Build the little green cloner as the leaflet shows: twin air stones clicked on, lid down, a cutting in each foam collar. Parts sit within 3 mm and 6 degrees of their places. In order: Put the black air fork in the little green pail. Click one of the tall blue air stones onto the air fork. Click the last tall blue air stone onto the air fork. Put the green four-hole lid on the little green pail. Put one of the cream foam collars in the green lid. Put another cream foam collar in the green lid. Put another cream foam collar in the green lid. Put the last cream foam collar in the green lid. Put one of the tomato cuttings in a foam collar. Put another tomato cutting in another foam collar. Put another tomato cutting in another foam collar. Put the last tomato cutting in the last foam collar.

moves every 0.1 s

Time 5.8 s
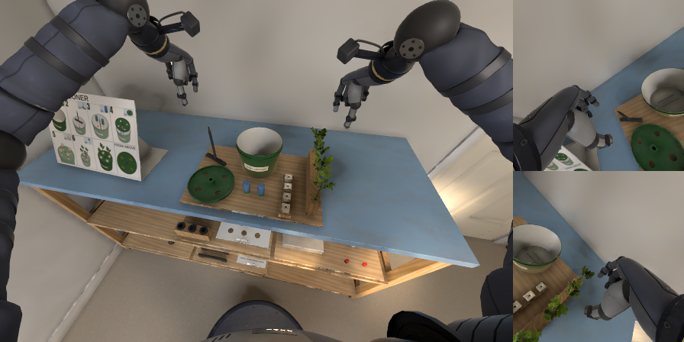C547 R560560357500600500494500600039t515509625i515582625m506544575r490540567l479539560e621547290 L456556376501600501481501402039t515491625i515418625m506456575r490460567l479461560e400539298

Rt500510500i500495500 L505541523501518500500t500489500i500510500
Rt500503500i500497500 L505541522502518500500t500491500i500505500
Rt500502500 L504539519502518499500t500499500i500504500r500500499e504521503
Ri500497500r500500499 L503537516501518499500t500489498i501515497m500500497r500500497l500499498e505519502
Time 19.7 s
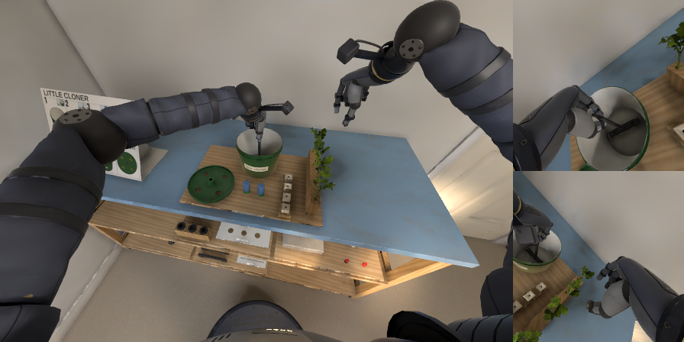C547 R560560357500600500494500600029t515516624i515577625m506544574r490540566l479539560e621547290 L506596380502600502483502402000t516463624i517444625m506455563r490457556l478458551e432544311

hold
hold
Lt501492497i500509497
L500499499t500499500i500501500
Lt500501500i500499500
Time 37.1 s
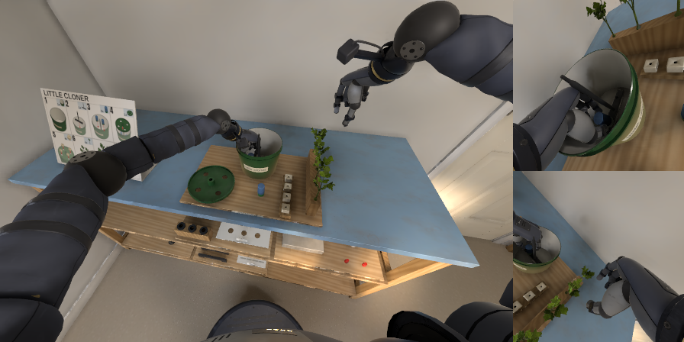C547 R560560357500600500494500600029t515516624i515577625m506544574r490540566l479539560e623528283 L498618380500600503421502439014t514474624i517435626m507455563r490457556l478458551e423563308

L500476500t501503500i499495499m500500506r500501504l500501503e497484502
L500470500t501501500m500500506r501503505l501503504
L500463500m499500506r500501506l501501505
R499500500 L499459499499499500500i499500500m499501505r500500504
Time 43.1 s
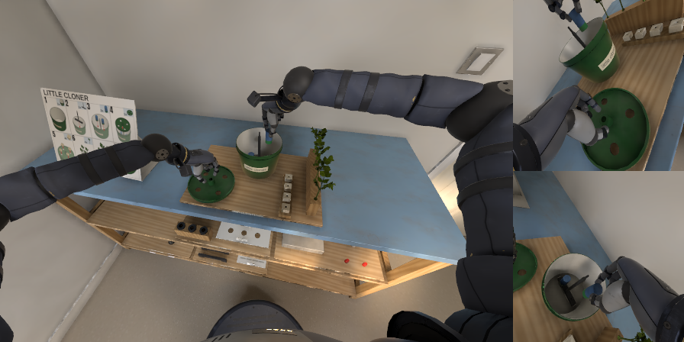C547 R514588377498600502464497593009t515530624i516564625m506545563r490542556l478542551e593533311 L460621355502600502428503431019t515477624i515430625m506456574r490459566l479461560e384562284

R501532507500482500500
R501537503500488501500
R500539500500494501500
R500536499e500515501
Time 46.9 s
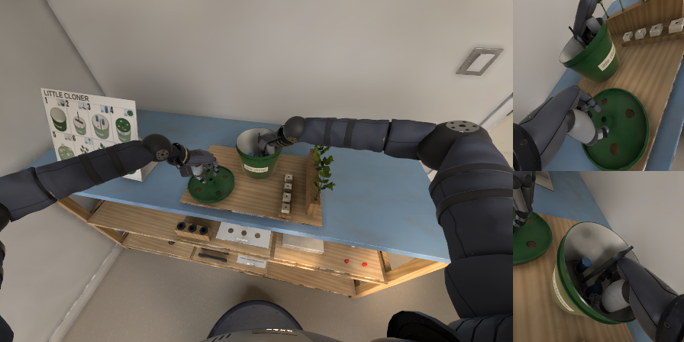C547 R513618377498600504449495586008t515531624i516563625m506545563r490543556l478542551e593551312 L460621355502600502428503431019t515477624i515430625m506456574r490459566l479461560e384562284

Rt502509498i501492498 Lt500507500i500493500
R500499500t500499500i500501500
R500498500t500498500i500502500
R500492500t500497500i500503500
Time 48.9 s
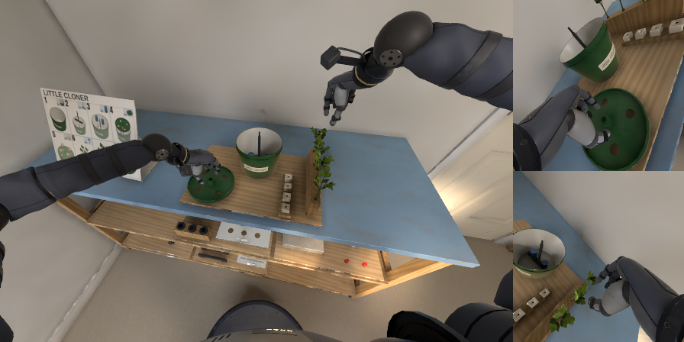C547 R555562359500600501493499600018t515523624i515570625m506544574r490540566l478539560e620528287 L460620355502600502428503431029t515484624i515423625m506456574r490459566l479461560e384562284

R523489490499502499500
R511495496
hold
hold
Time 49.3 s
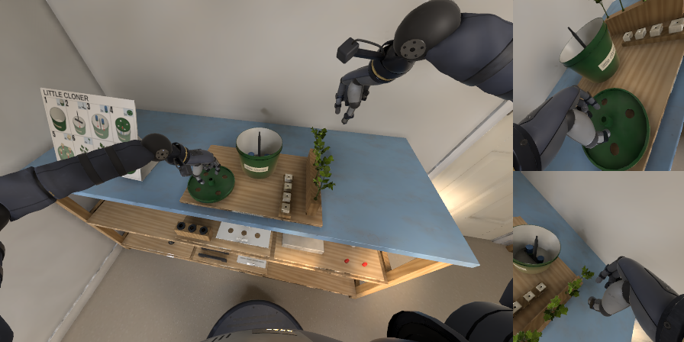C547 R560560357500600500494500600018t515523624i515570625m506544574r490540566l478539560e623527283 L460620355502600502428503431029t515484624i515423625m506456574r490459566l479461560e384562284

R500500500
hold
hold
L500507501t500494500i500505500
L500513501500501500500
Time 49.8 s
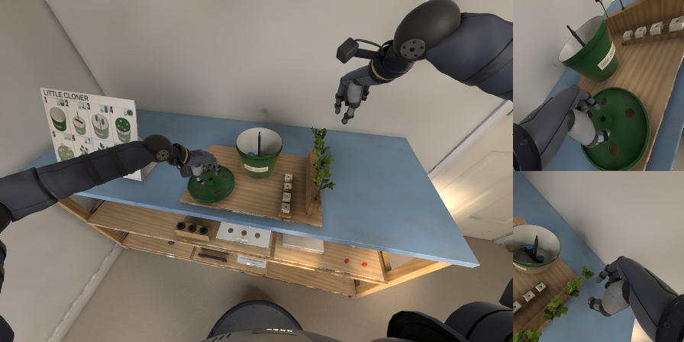C547 R560560357500600500494500600018t515523624i515570625m506544574r490540566l478539560e623527283 L460622355502600502428502431025t515481624i515425625m506456574r490459566l479461560e384562284

L500513501i500505500
L500510500t500496500i500504500
Lt500497500i500504500
Lt500497500i500504500
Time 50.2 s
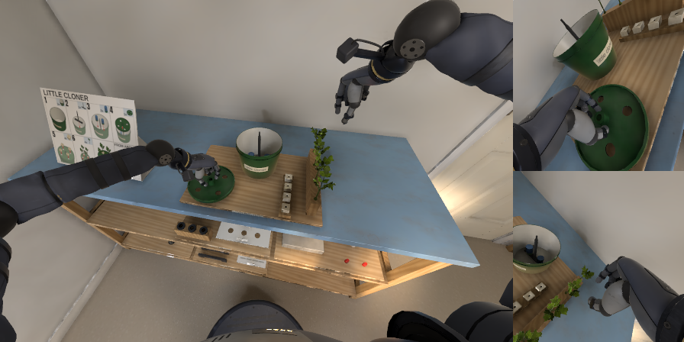C547 R560560357500600500494500600018t515523624i515570625m506544574r490540566l478539560e623527283 L460626355502600502427503432017t515476624i515430625m506456574r490459566l479461560e385564284

Lt500496500i500504500
Li500504500
Lt500496500i500505500
Lt500496500i500505500
Lt500501500i500501500
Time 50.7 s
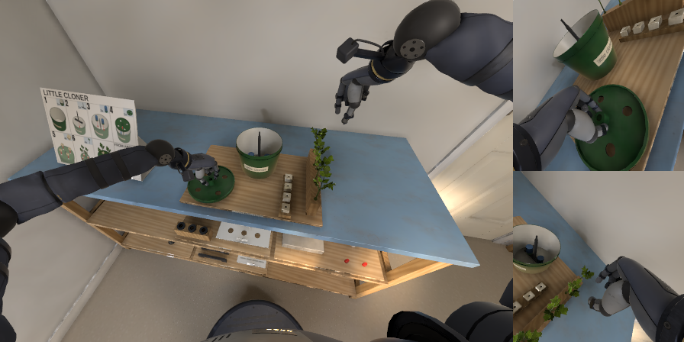C547 R560560357500600500494500600018t515523624i515570625m506544574r490540566l478539560e623527283 L460626355502600502427503432011t515472624i515435626m506456574r490459566l479461560e385564284

Lt500496499i500505499m500500499l500500499
L499494500t500491497i501510497m500500497r500500497l500500497
L500484500t501487496i502512496
L501470501m500500497r500500497l501500497
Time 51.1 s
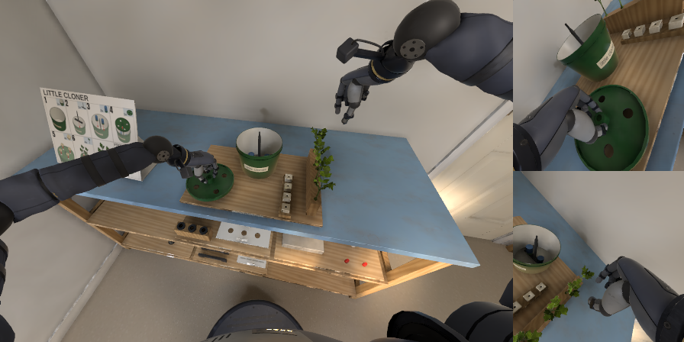C547 R560560357500600500494500600018t515523624i515570625m506544574r490540566l478539560e623527283 L460621355502600502427503432010t515471624i516437625m506456572r490459563l479461557e384563284

L501458501t502487497i502512497m500500497r500500497l501499498e497480501
L502451500m500500497l501499498
L502448500m500500497r500500497l500500498
L503447502m500500497l500500498
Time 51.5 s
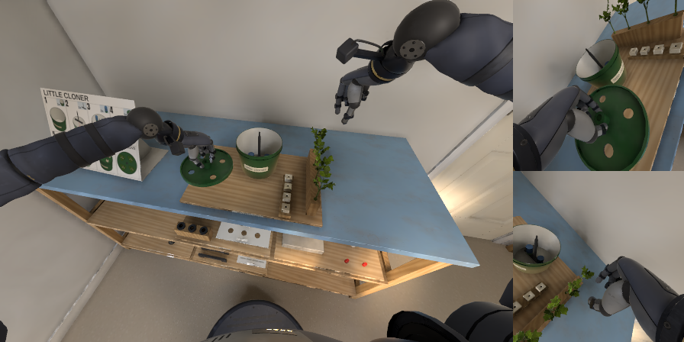C547 R560560357500600500494500600018t515523624i515570625m506544574r490540566l478539560e623527283 L461600356502600502427503432009t515471624i516436626m506456568r490460560l479460554e383555284

L505447504m500500497r500499497l500500498
Re500500500 L511450509e512476513
L518455515m500500497r500499498l500499498
L527466523
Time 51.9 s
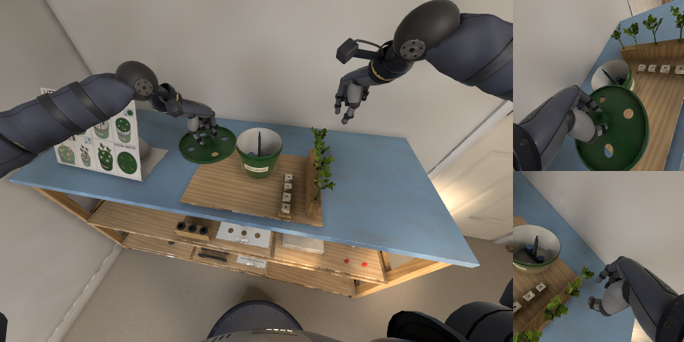C547 R560560357500600500494500600018t515523624i515570625m506544574r490540566l478539560e623527283 L465581360502600502427503432009t515471624i516436626m507456565r490459558l479460552e388545290

L536476528m500499498r499499498
L542485528
L545492524
L548497520e542492522
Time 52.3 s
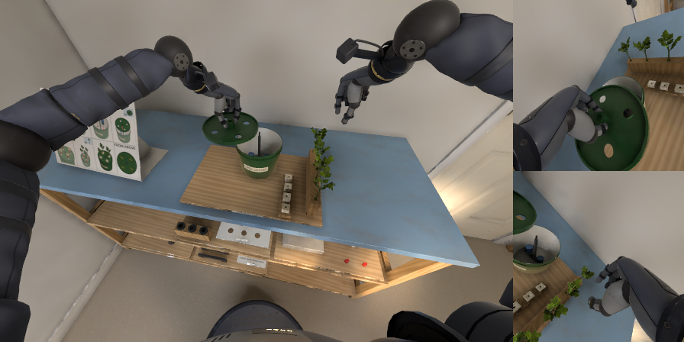C547 R560560357500600500494500600018t515523624i515570625m506544574r490540566l478539560e623527283 L485574372502600501427502432010t515471624i516436626m507455563r490458556l478459551e406541302

L550502516501499500500
L547512516
L541521516
L526519511
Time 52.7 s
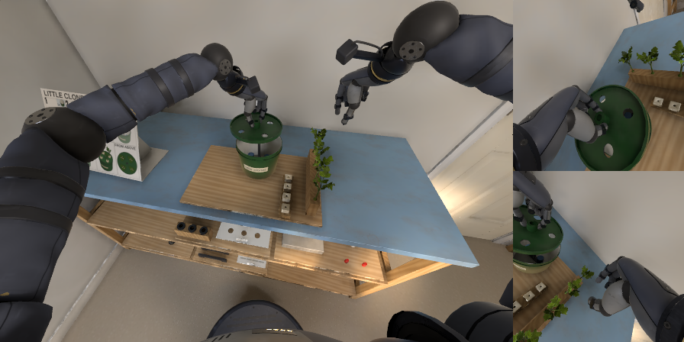C547 R560560357500600500494500600018t515523624i515570625m506544574r490540566l478539560e623528283 L504579378502600501427502431010t515471624i516436626m507455563r490458556l478459551e424542309

L510513505
L501507501
hold
hold
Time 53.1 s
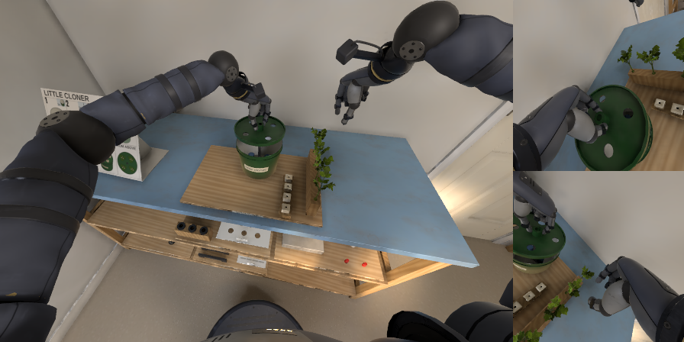C547 R560560357500600500494500600018t515523624i515570625m506544574r490540566l478539560e624528283 L506582379502600501427502431010t515471624i516436626m507455563r490458556l478459551e428544310

hold
hold
hold
hold
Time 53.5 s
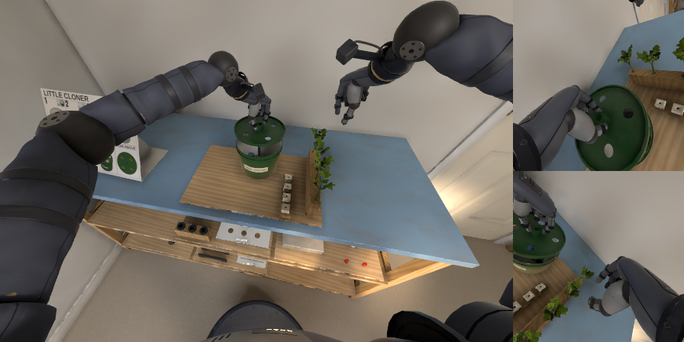C547 R560560357500600500494500600018t515523624i515570625m506544574r490540566l478539560e623528283 L506582379502600502427502431010t515471624i516436626m507455563r490458556l478459551e427544310

hold
L500500500500498500500
L500502501500495500500
L500506501500495500500
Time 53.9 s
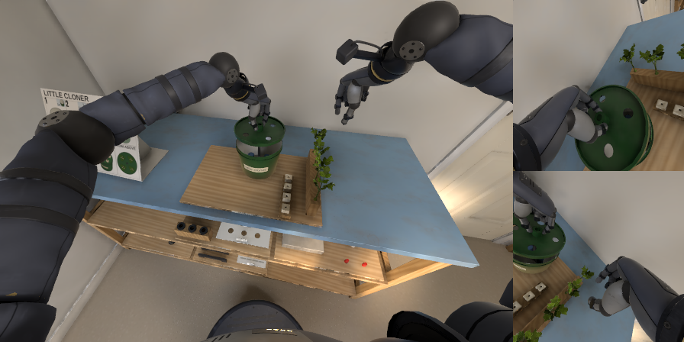C547 R560560357500600500494500600018t515523624i515570625m506544574r490540566l478539560e623528283 L506583379502600502431503428010t515471624i516436626m507455563r490458556l478459551e427544310

L499512500500496500500
L499517500e497504499
L500520500
L500519500
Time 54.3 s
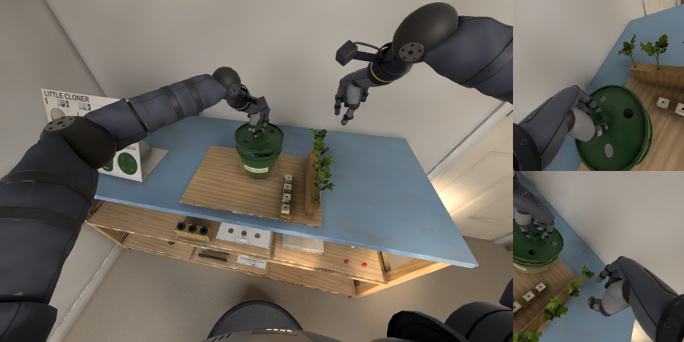C547 R560561357500600500494500600018t515523624i515570625m506544574r490540566l478539560e623528283 L505591380502600502433502426010t515471624i516436626m507455563r490458556l478459551e427546310

L500515500t503488497i501512496r500499500l500499500
L500509500
L500506499
hold
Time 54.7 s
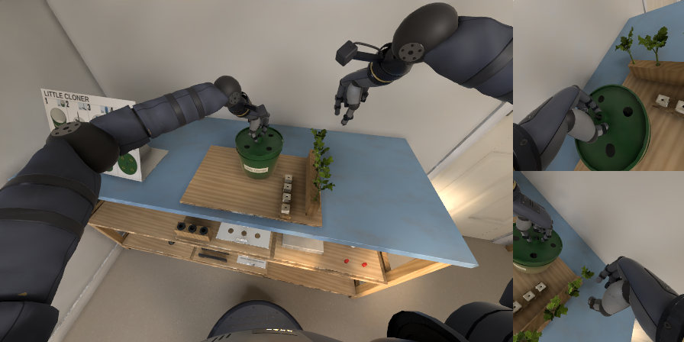C547 R560561357500600500494500600018t515523624i515570625m506544574r490540566l478539560e623528283 L506595380502600502433503426010t516471624i515437625m507455563r490457556l478458551e426549310

hold
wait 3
L499498500500501500500
L499497500500502500500
L499497500500503500500
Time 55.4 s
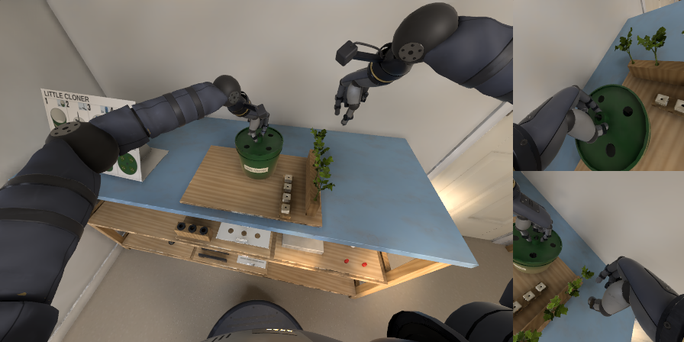C547 R560561357500600500494500600018t515523624i515570625m506544574r490540566l478539560e623528283 L505594379502600502431502427010t516471624i515437625m507455563r490457556l478458551e426549310

L500498499500503500500
L500501499t500487497
L500503500
hold
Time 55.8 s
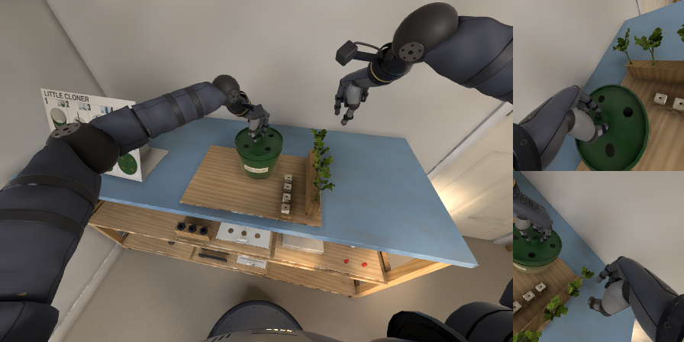C547 R560561357500600500494500600018t515523624i515570625m506544574r490540566l478539560e623528283 L505595379502600501430502429010t515471624i515437625m507455563r490457556l478458551e426549310

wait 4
Lt501494498i501506498
L500499500t501500500i500501500
Lt500502500i500499500
L500498500t500503500i500497500
L500489498t500503500i500496500
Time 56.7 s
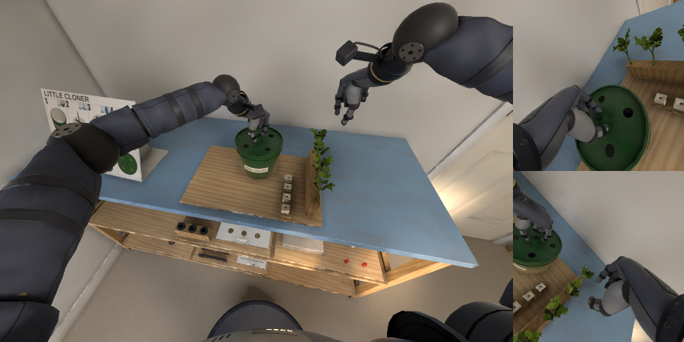C547 R560561357500600500494500600018t515523624i515570625m506544574r490540566l478539560e623528283 L505594379502600501429502429014t515474624i515434625m507455563r490457556l478458551e426549310

L502479494501502500500t500506500i500493500m500500502r500501502l500501501
L506477484503508501500m500501507r500502504l501502505
L510480474506515502500t500503500m500502508r500501503l500501503
L512486468507517502500m500501507r500501506l501502503e486492495
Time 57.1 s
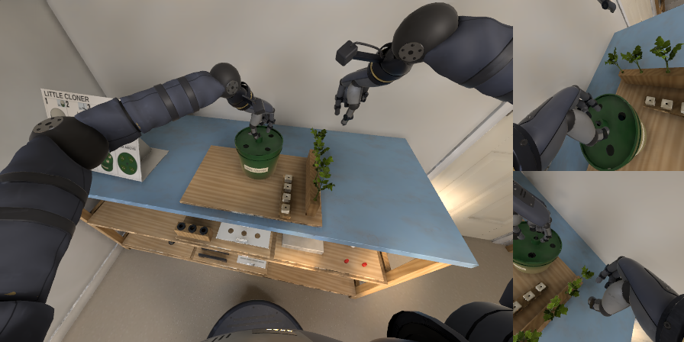C547 R560561357500600500494500600018t515523624i515570625m506544574r490540566l478539560e623528283 L508584371501600508420505441022t515479624i515428625m507457570r490459560l478460555e423546309

L513494465507517502500m500500504l501502503
L514506463506518502500m500500503r500501505
L515515463506518502500r500500502
L515525462506518502500r500500502l500500501
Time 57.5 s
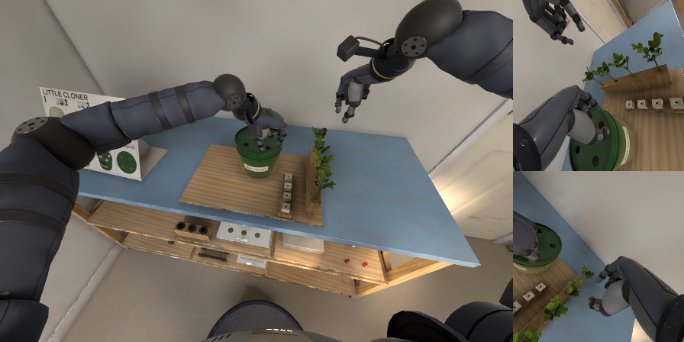C547 R560559357500600500494500600018t515523624i515570625m506544574r490540566l478539560e623527283 L514586358501599517408507462022t515479624i515427625m507457574r490460565l479462558e419545308

L515531461506517502500l500500501e495513499
L515535461506517502500
L514536462507517502500l500499501
L514536463507517502500
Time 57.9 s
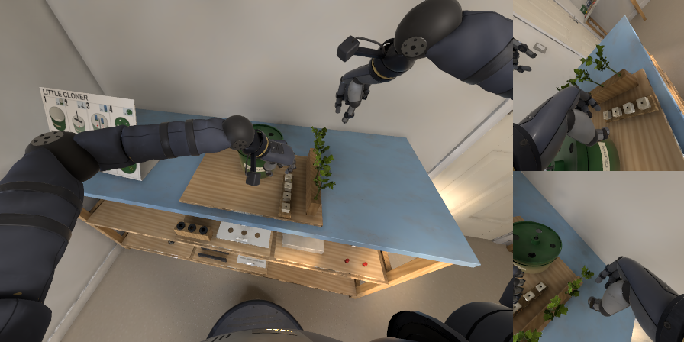C547 R560559357500600500494500600018t515523624i515570625m506544574r490540566l478539560e623527283 L520600341503596527401507487022t515479624i515427625m507457574r490460566l479462559e417552307

L513536465506517502500
L511536469506517502500
L510534473506516502500
L507530481504512501500e507511500
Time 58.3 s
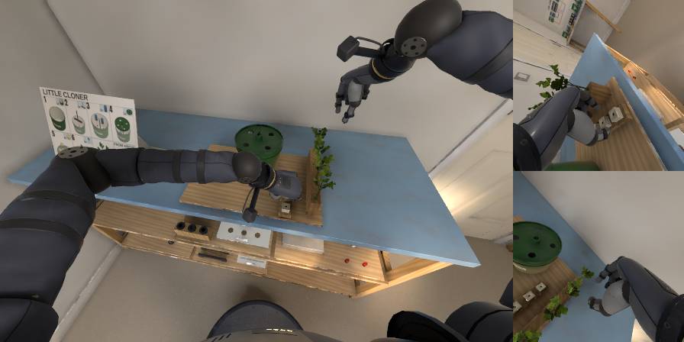C547 R560559357500600500494500600018t515523624i515570625m506544574r490540566l478539560e623527283 L526617327508593535401503516022t515479624i515427625m507457574r490460566l478461559e420560307

L503525490503508501500e504509499
L501518496
L500512499
hold
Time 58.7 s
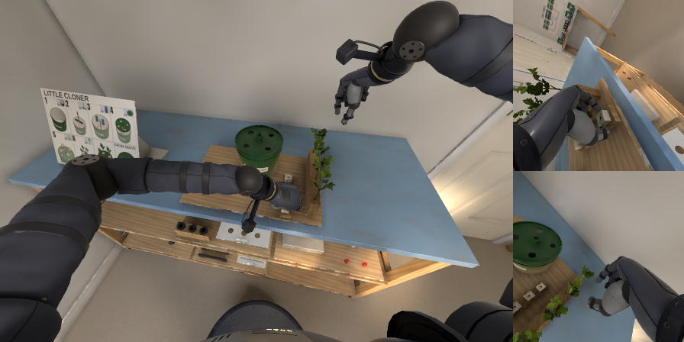C547 R560560357500600500494500600018t515523624i515570625m506544574r490540566l478539560e623528283 L526625325510593536402502520022t515479624i515427625m507457574r490460566l478461559e421565307

L500501500
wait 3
L500499500t500495500i500505500
hold
Lt500495500i500505500
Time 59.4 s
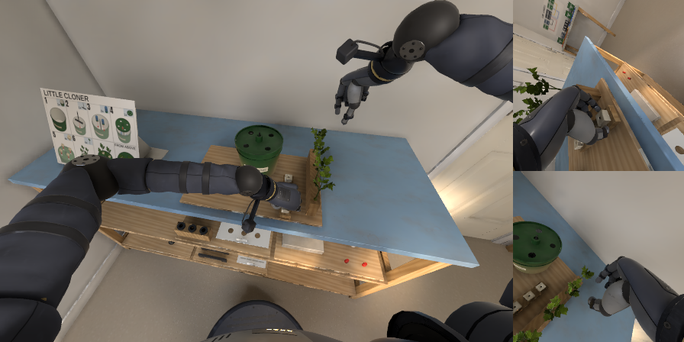C547 R560560357500600500494500600018t515523624i515570625m506544574r490540566l478539560e623528283 L526625325510593536402502520016t515476624i515431625m507457574r490460566l478461559e421565307

Lt500496500i500505500
Lt500496500i500505500
Lt500496500i500505500
Lt500497499i500504499
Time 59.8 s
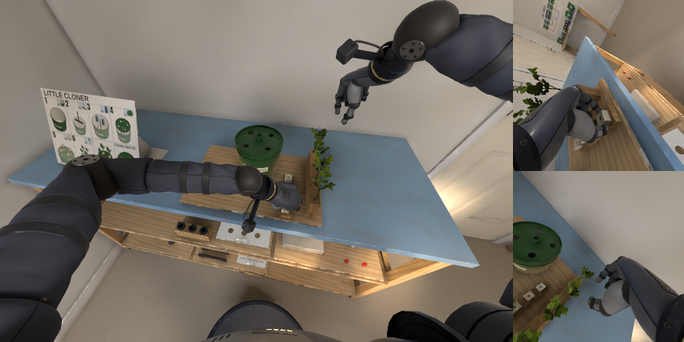C547 R560560357500600500494500600018t515523624i515570625m506544574r490540566l478539560e623528283 L526625325510593536402502520012t515473625i515434626m507457574r490460566l478461559e421565307

Lt500492498i501508498m500500498r500500498l501500499
Lt501487496i502512496m500500497r500500497l501500497
Lm500500497r500500497
L500495500t501487496i502513496m500500497r500500497l501500497
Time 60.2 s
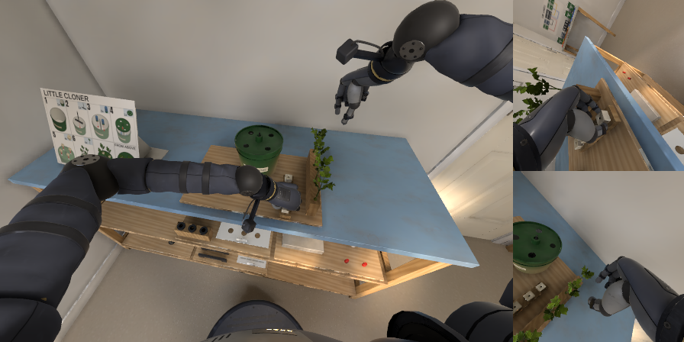C547 R560560357500600500494500600018t515523624i515570625m506544574r490540566l478539560e623528283 L526625325510593536402502520008t515470624i515437625m507457571r490460563l479461556e421565307

L500488500m500500497r500500497
L499478501500501500500t501488497m500500497r500500497l500499498
L498470502m500500497r500500497l500500498
L497462508
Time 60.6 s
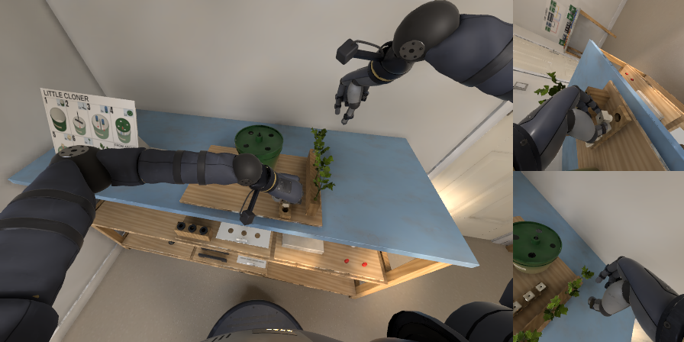C547 R560560357500600500494500600018t515523624i515570625m506544574r490540566l478539560e623528283 L526614326510593536402502521007t515470624i515437625m507457567r490460560l479460554e420560307

L493457515m500500497r500499497l500499498
L490456522
L487458525m500500497
Re500501500 L484460528m500499498r500499499l500499499e491481497
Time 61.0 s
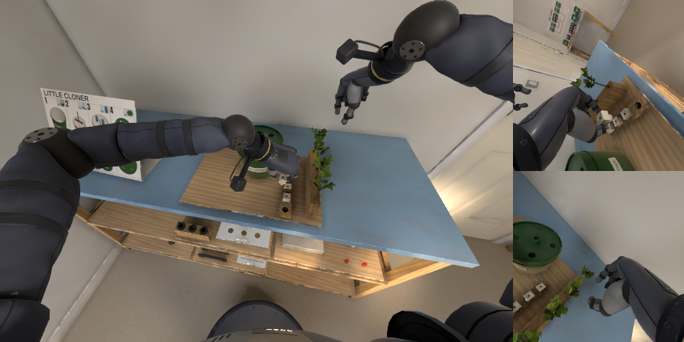C547 R560560357500600500494500600018t515523624i515570625m506544574r490540566l478539560e623528283 L521595336510593536402502521007t516469624i515437625m507456564r490459557l479459552e417550307

L481463530e490484496
L479467533e493490497
L477471535m500499499r499499499e496492498
L476476538e497495498
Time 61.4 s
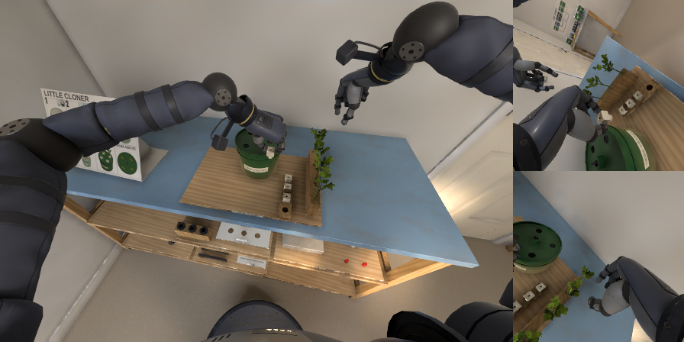C547 R560560357500600500494500600018t515523624i515570625m506544574r490540566l478539560e623527283 L512581351510593536402502521008t516469624i515437625m507455563r490458556l478459551e414544306

L478479541e505497502
L481483544e512498505
L484488546e517499506
L486495547e525501509
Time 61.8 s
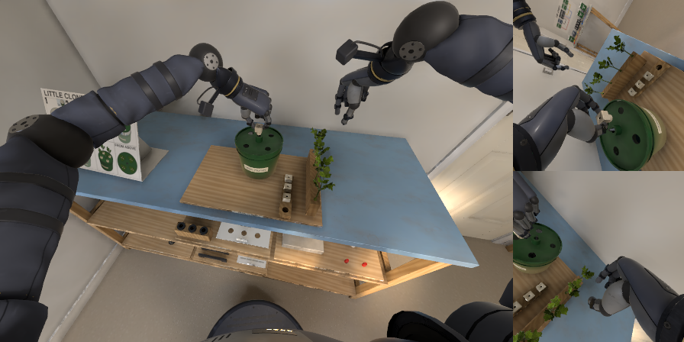C547 R560560357500600500494500600018t515523624i515570625m506544574r490540566l478539560e623528283 L504575370510593536402503521008t516469624i515437625m507455562r490458556l478458551e418544308

L487503548e530503509
L487515545e531506508
L487527539
L489529527
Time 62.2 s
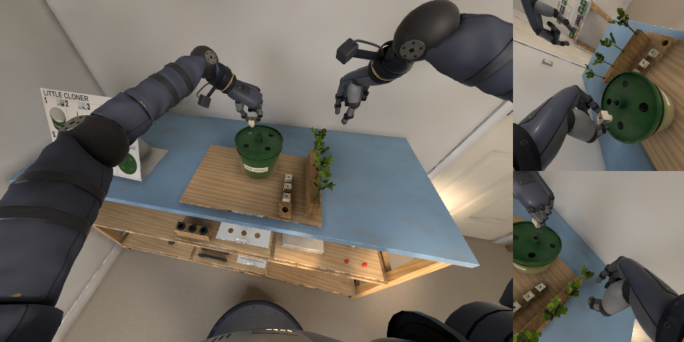C547 R560560357500600500494500600018t515523624i515570625m506544574r490540566l478539560e623528283 L499583388510593535402503521008t516469624i515437625m507455562r490458556l478458551e432546311

L493521514
L497511506
hold
hold
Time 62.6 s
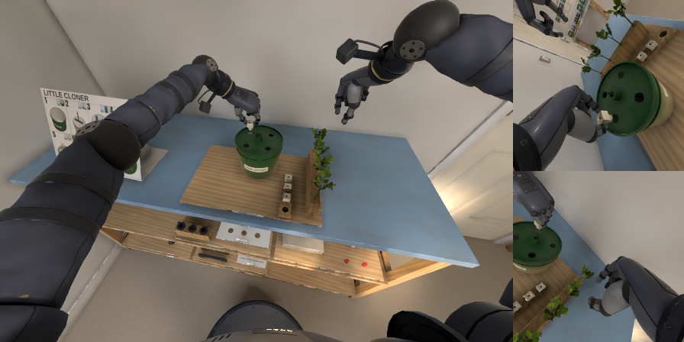C547 R560560357500600500494500600018t515523624i515570625m506544574r490540566l478539560e623528283 L498587391510593536402502521008t516469624i515437625m507455562r490458556l478458551e436549312

hold
L500500500500499500500
hold
hold
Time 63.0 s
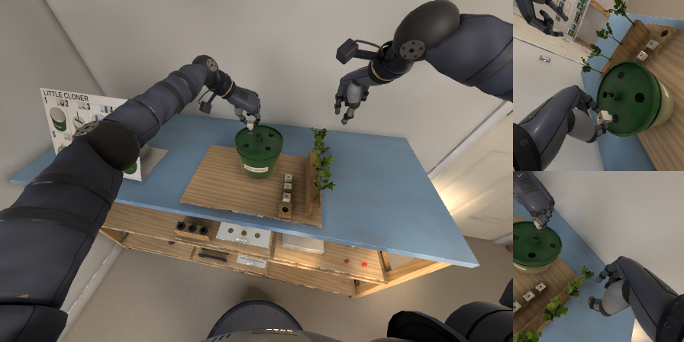C547 R560560357500600500494500600018t515523624i515570625m506544574r490540566l478539560e623528283 L498587391510593536402502520008t516469624i515437625m507455562r490458556l478458551e435549312

L499503500500499500500
L500506500
L500509500500499500500
L500510499500498500500
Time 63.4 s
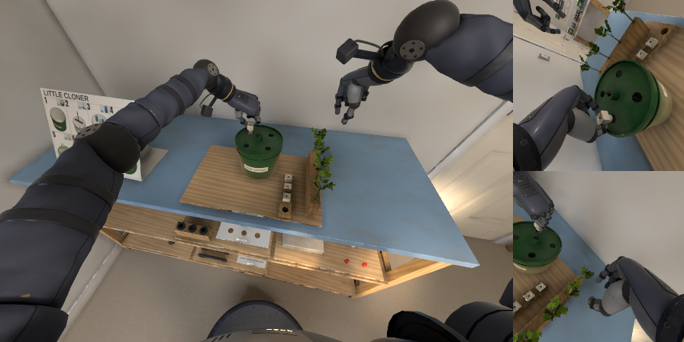C547 R560560357500600500494500600018t515523624i515570625m506544574r490540566l478539560e623528283 L498590391509593536402502519008t516469624i515437625m507455562r490458556l478458551e435551312

L500511499
L500511500
L500509500
L500506500
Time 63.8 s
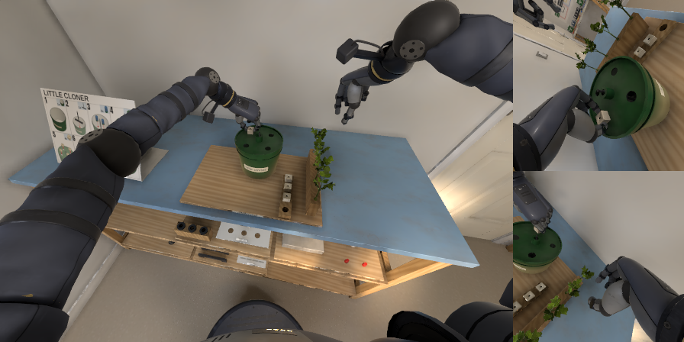C547 R560560357500600500494500600018t515523624i515570625m506544574r490540566l478539560e623528283 L498594391509593536402502518008t516469624i515437625m507455562r490458556l478458551e434553311

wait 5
Lt500494499i501506499
L500500500t500499500i500500501
Lt500501500i500499500
L500498500t500503500i500498500
L501489500t500504500i500497499
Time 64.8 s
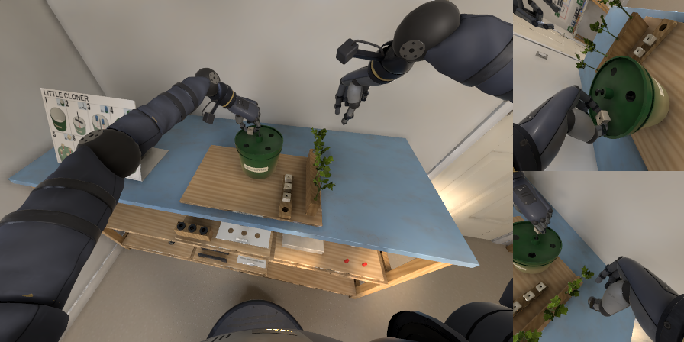C547 R560560357500600500494500600018t515523624i515570625m506544574r490540566l478539560e623528283 L498594391509593536402502518012t515472624i515435626m507455562r490458556l478458551e434554311

L501478498t500506500i500494500m500501503r500501502l500501501
L500468489t500505500i500494500m500501506r500501504l500501504e486483499
L499466478l500501503e473483495
L496477465t500502500m499500506r500501506l501501505e460489490
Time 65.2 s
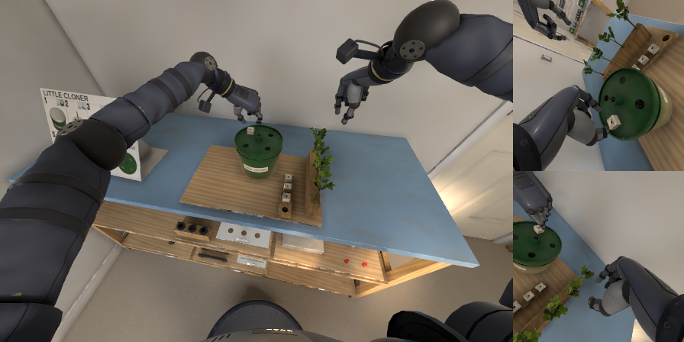C547 R560560357500600500494500600018t515523624i515570625m506544574r490540566l478539560e623527283 L498584387509593537402502518020t515477624i515429625m507456567r490459559l478460554e428547310

L494491454500501500500i500499500m499500506e453498486
L494502449r500501505l501501504e456503484
L498508449r500500502l500500502e462503484
L506515452499501499500m500500501r500500501e474504488
